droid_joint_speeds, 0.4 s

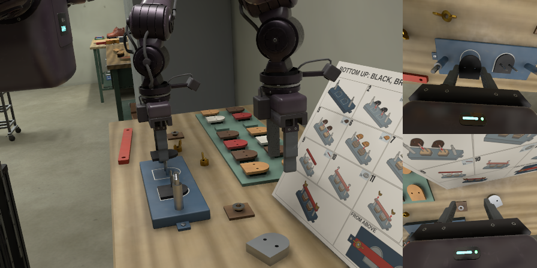R joints 111 37 -127 98 -64 13 -33, 503 -209 123, 0 0 -100, 3 -100 0, 66. L joints 97 13 -114 121 -67 -6 20, 300 19 77, 0 0 -100, 7 -100 0, 51. Torso joints 796. Base. Camera 275 -854 398, 13 94 -31, 99 -16 -7

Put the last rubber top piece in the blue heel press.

[0.00, 0.00, 0.00, 0.00, 0.00, 0.00, 0.00, 0.40, -0.13, -0.04, -0.11, -0.10, 0.08, -0.13, -0.08, 0.63, 0.000, 0.000, 0.000, 0.000]
